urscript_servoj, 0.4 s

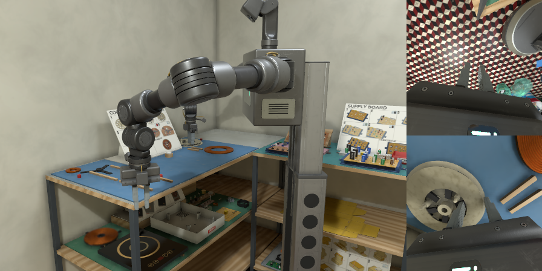R joints 90 75 -123 78 -58 6 73, 394 -652 873, 0 0 -100, -38 92 0, 44. L joints 90 51 -111 97 -69 -3 -115, 499 400 913, 0 0 -100, -94 -35 0, 20. Torso joints 811. Base. Camera 304 1314 1312, 1 -98 -20, -100 -1 -1
servoj([1.5642, 1.3047, -2.1400, 1.3684, -1.0059, 0.1083, 1.2734]) # right
rq_move(152) # right
servoj([1.5664, 0.8952, -1.9375, 1.6912, -1.2016, -0.0463, -2.0000]) # left
rq_move(209) # left
set_torso([0.811])
set_base([0.000, 0.000, 0.0000])

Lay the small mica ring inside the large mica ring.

servoj([1.6319, 1.2913, -2.0628, 1.5959, -1.1529, 0.0034, 1.4551]) # right
rq_move(60) # right
servoj([1.5655, 0.8938, -1.9379, 1.6863, -1.2006, -0.0443, -2.0032]) # left
set_base([0.000, 0.000, -0.0003])
